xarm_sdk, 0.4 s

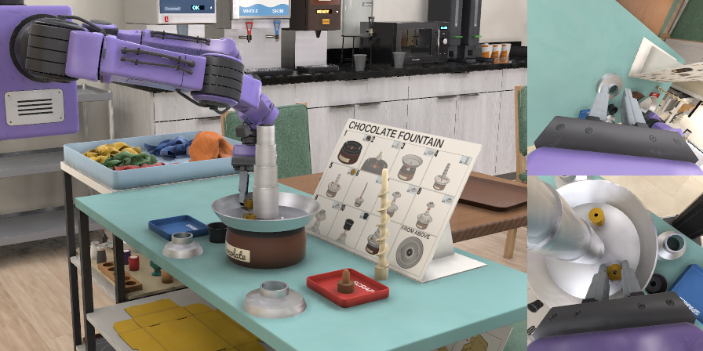R 496 -194 115, -33 -38 -86, -75 66 0, 25. L 683 111 230, 9 -53 -84, 15 -83 54, 26. Base. Camera -310 -1543 537, 51 83 -23, 85 -53 0
right.set_servo_cartesian([495.7, -193.7, 114.6, 179.8, -30.2, -131.2])
right.set_gripper_position(226)
left.set_servo_cartesian([683.2, 110.8, 229.8, 147.4, 0.2, 10.3])
left.set_gripper_position(233)
base.move(0.0, 0.0, 0.0)

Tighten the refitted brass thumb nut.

right.set_servo_cartesian([499.1, -193.8, 114.5, 180.3, -30.0, -165.7])
right.set_gripper_position(118)
left.set_servo_cartesian([684.2, 111.0, 228.9, 147.4, 0.3, 10.2])
